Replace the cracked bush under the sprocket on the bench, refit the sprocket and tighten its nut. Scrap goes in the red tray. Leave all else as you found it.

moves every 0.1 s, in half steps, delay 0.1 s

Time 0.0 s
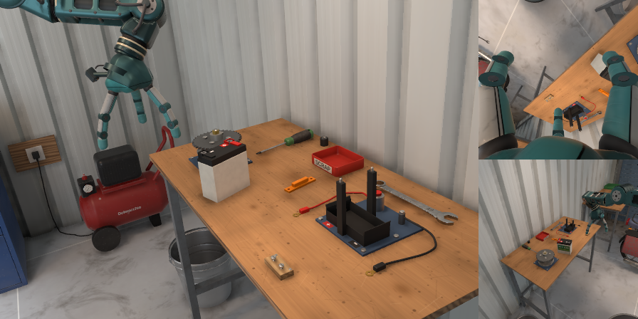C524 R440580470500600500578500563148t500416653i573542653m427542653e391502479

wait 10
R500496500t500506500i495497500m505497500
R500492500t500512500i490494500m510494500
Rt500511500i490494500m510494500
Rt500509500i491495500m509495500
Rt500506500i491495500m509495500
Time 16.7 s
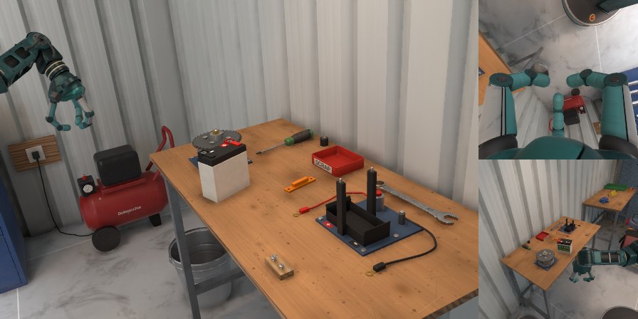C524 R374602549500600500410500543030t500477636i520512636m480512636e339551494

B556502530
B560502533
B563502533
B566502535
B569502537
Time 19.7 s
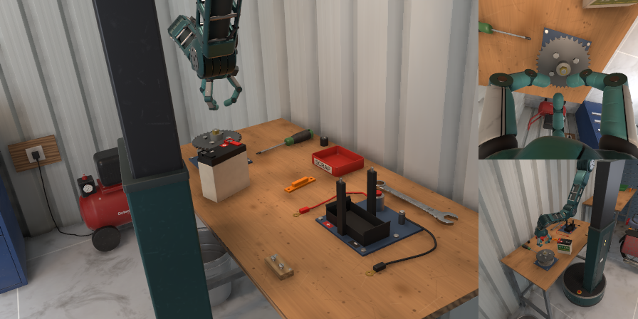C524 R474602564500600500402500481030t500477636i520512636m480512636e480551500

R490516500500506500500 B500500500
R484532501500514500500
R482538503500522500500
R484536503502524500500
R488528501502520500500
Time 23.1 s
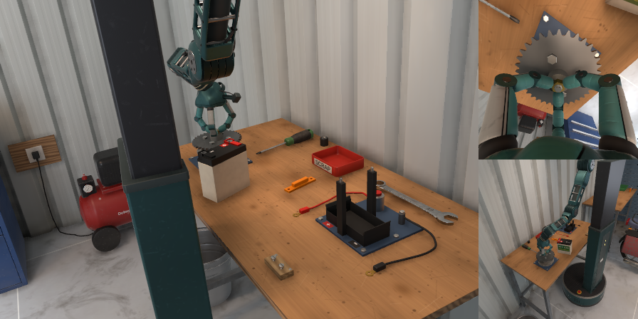C524 R469622565500600499416500445017t500483636i515508636m486508636e480553495

R502498500502388502500t500506497i493496495m506496496
R502498500500392500500i492495495m507496496
R502500500500398500500
R500498502502428500500
R500498502502468500500
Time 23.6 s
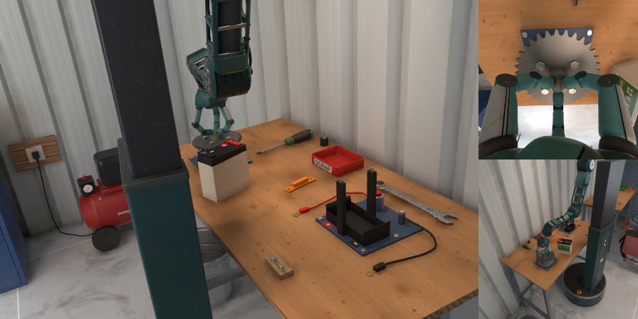C524 R469622564500600499500499400016t500483636i514508636m486508636e488560484

hold
hold
R500500502500506500500i493495495
R500500502500518500500t500502499i497498498m503498498
R500500500500548500500t500499500i500500501m500500501
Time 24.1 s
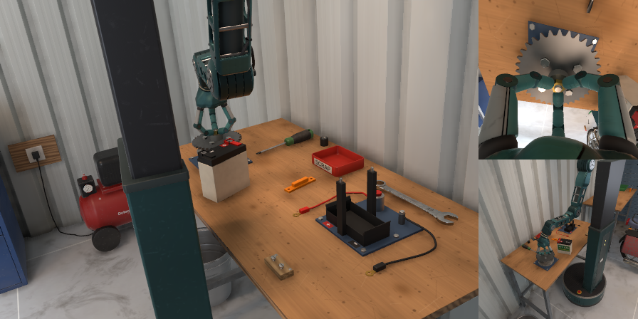C524 R469622565500600500513500401016t500484636i514508636m486508636e489560483

R500500500500578500500i501501500m499501500
R500500500500600500500t500498500i502501500m498501500
R500500500500608500500t500497500i502501499m498501499
R500500500500612500500
R500500500500612500500
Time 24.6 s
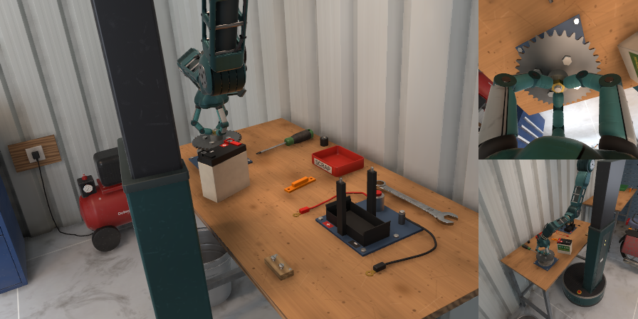C524 R470622564500600500446500416021t500481636i516509636m484509636e484557488

R500500502500612500500
R500500502500612500500m499501500
R498498502498612500500i501500500
R500498500498608500500m499501501
R502498500500580500500
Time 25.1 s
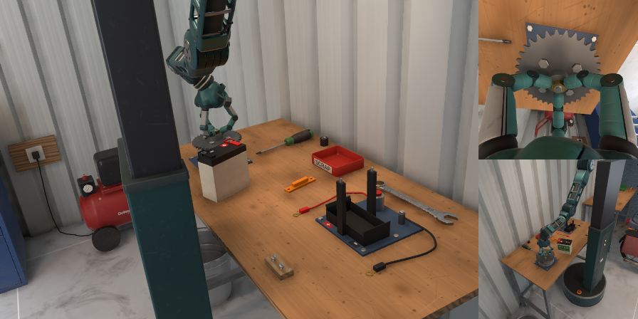C524 R469622565500600500400499502023t500480636i517510636m483510636e476545506

R502500498500538500500
Rt500500501i500500501
hold
hold
Rt500505500i496497500m504497500
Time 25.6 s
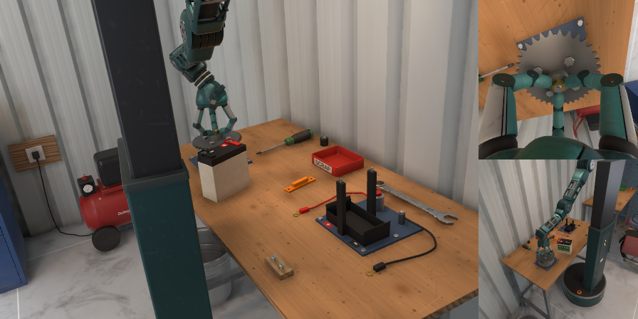C524 R470622565500600501407500537024t500480637i517510637m482510637e475537514

hold
R500500500500496500500t500505500i496498500m505497500
R500498500500490500500t500501499i498499498m502499498
R500500500500462500500t500503496i494497495m505497495
R500500500500424500500t500505495i491495493m508496493
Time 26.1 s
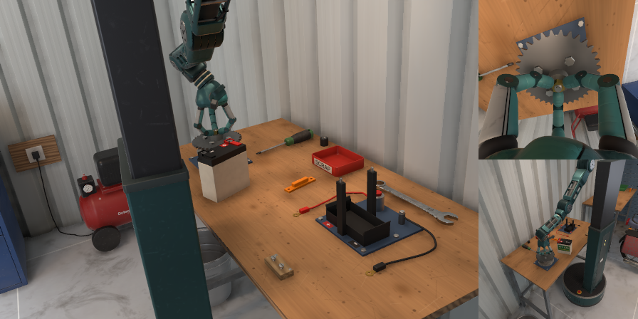C524 R470622565500600500406500534017t500483637i515509637m485508637e475538514

R500500500500396500500t500504497i493496495m506497496
R500498500502388500500
R500498500502388498500t500505497i493496495m506496496
R500498500502388498500
R500498500500386500500
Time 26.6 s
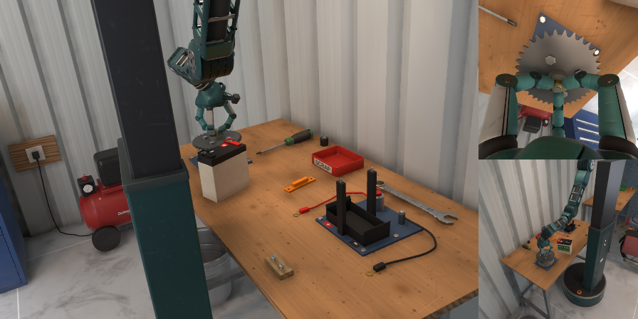C524 R469622565500600500413500451016t500484636i514508636m486508636e480553496

R500498500500388500500
R500498500502392500500
R500498500502398500500
R500498500502414500500
R500498502502452500500
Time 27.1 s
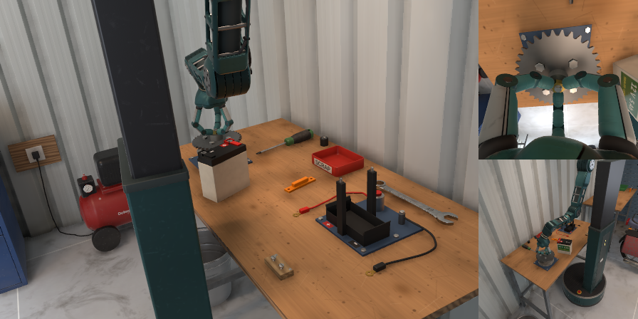C524 R469622564500600500493500400016t500484636i514508636m486508636e488560484

hold
hold
R500498500500506500500t500504497m506497496
R500498500500518500500t500502499i497498498m502499498
R500500500498548500500t500499500i501500500m499500500
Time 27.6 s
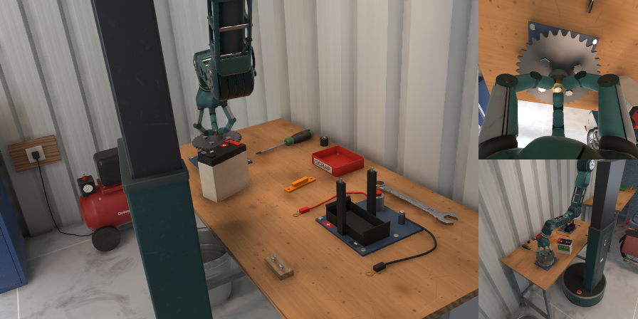C524 R470622565500600501513501401016t500484636i514508636m486508636e489560483

R500500500498578500500i501501500
R500500498500598498500t500498500i502501500m498501500
R498500500500608498500t500498500i502501500m498501500
R498500500500614500500t500498500
R500500502500614500500
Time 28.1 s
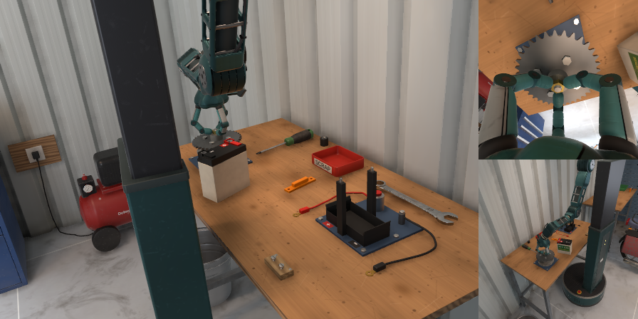C524 R469622564500600500446500416021t500481636i516509636m484509636e484557489

R500500502500612500500
R500500500500612500500
R500500500500610500500i501500500
R500498502498608500500
R502498500498580500500
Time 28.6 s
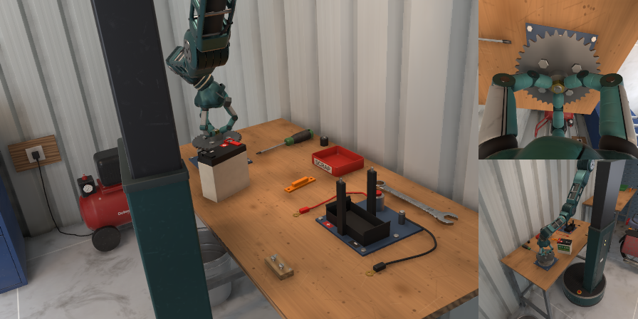C524 R469622565500600501400500502022t500480636i517510636m483510636e476545506

R502498498500540500500
R500500498500510500500
R500500498
hold
Rm499500500
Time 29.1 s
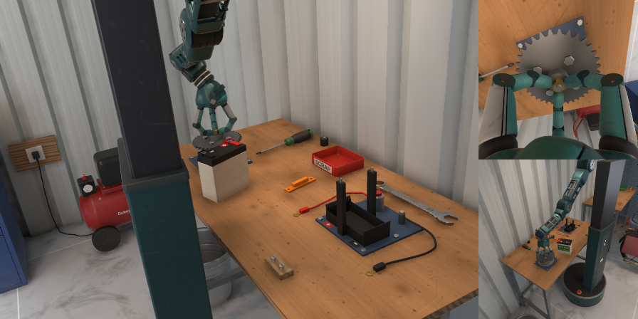C524 R469622565500600500407500538023t500480636i517510636m483510636e475537515

hold
Rt500503500i497498500m502499500
Rt500505500i496498500m504498500
R500498498500498500500i496498500
R500498500500492500500t500499500i499500500m499500500
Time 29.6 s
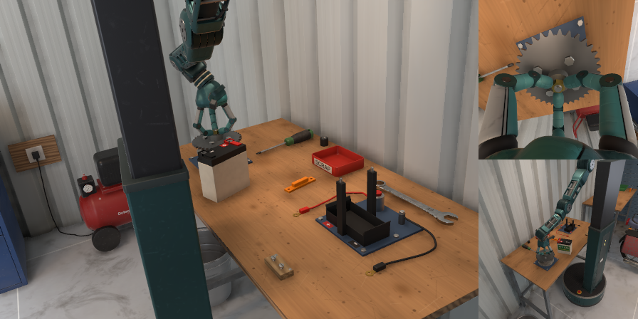C524 R469622565500600500407500537019t500482636i515509636m484509636e475537515

R500498500500480500500t500501498i497498497m502499498
R500500500500444500500t500503497i494497495m505497496
R500500500500408500500
R500498500500390500500i495497497m504498498
R500498500502388500500t500504498
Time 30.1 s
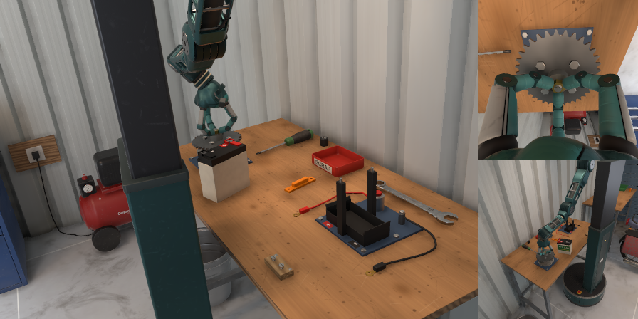C524 R469622565500600500400500500017t500483635i514508636m486508635e476545506

R500498500502388500500i494496496m505497497
R500500500500388500500t500505497i493496495m506496496
R500500500500388500500
R500500500502388500500
R500500500502394500500
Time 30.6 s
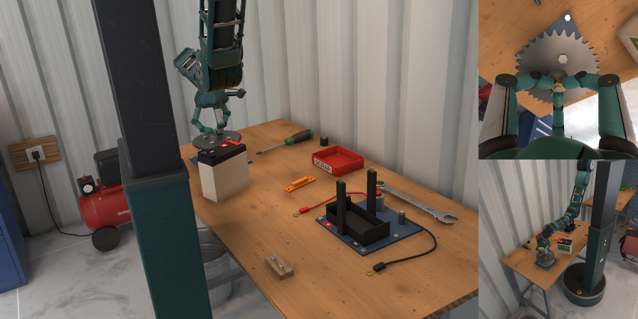C524 R469622565500600499448499415016t500483635i514508636m486508635e484557489

R500500500502402500500
R500498502502434500500
R500498502502472500500
Rt500504498i494496496m505497497
Ri493496495
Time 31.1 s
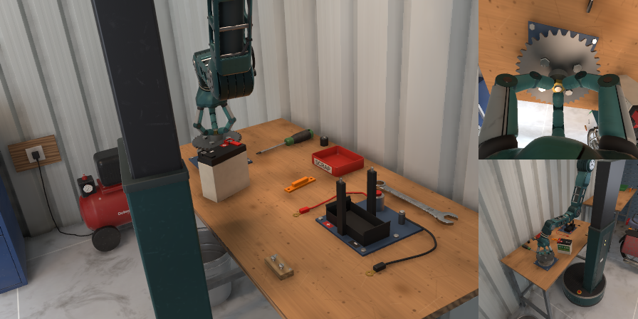C524 R469622564500600500514500401016t500484635i514508636m486508635e489560483

Ri494496496
R500500502500506500500t500502499i497498498m502499499
R500500502500512500500t500499500i501500500m499500500
R500500500498540500500
R500500498498574500500t500498500i502501500m498501500
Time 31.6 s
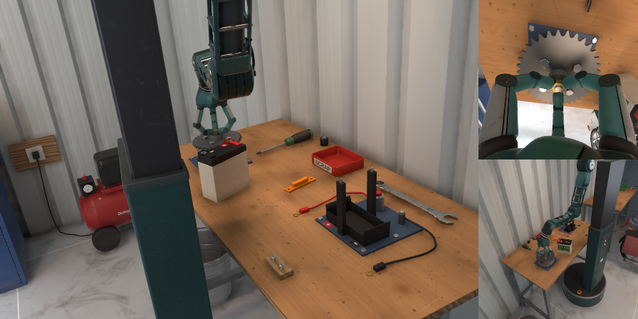C524 R469622565500600501507501400018t500483636i515509636m485508636e489560483

R500500498498598498500t500498500
R500500500500606498500
R498500502500612500500
R500500502500612500500
R500500502500612500500
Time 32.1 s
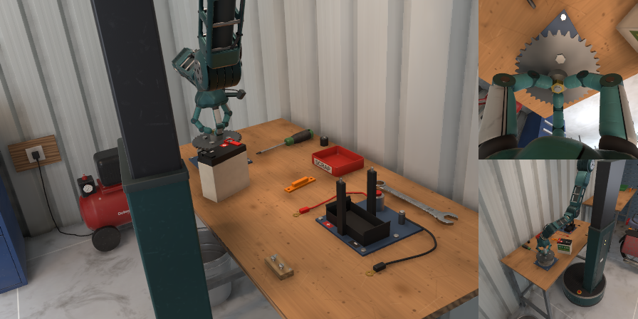C524 R469622564499600500426499433022t500481636i516509636m484509636e483556491

R500500502500614500500
R498498500500612500500t500499500i501501500m499500500
R500498500500612500500m499501501
R502498500498588498500t500499501
R502498500498544498500
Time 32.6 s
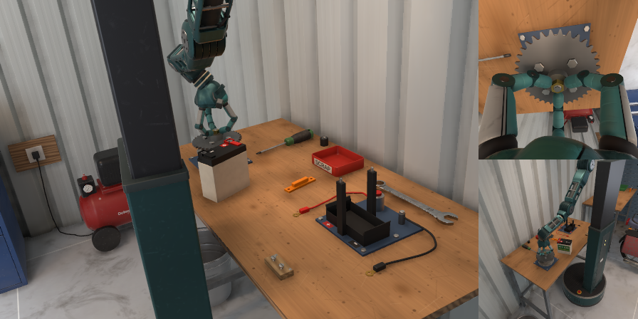C524 R469622565500600501404499527023t500480636i517510636m483510636e476542509

R500500498500512500500
hold
hold
hold
Rt500506500i496498501m504498500
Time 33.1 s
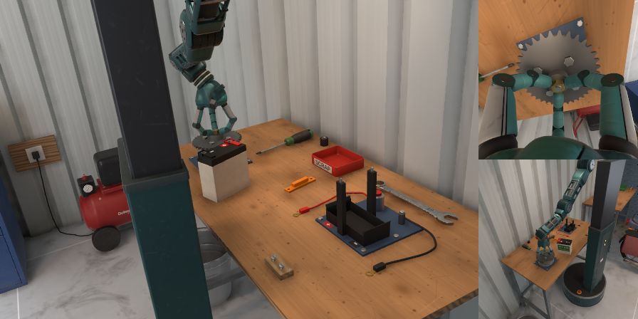C524 R469622564500600501407500537024t500479637i517510636m483510636e475537514

R500500502500498500500
R500498500500494500500i496498500m504498500
R500498500500482500500t500500498i499499498m502499498
R500500500500448500500t500503497i496497496m504497496
R500500500500410500500t500504496i494496495m507496495
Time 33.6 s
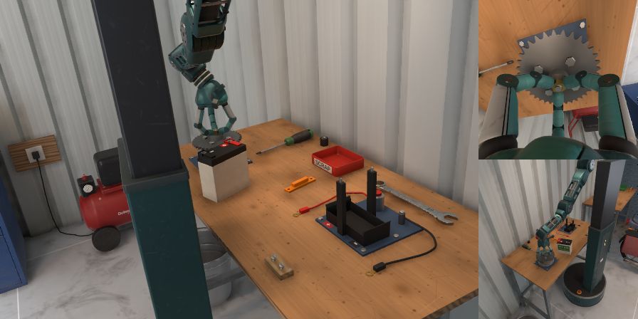C524 R470622565500600500404500528018t500483637i515509637m486508636e475539513

R500500500500390500500i495497497m504498497
R500498500500388500500i495497497m504497497
R500498500500388500500i494496496m505497496
R500498500502388500500t500505497i493496495m506496496
R500498498502388500500
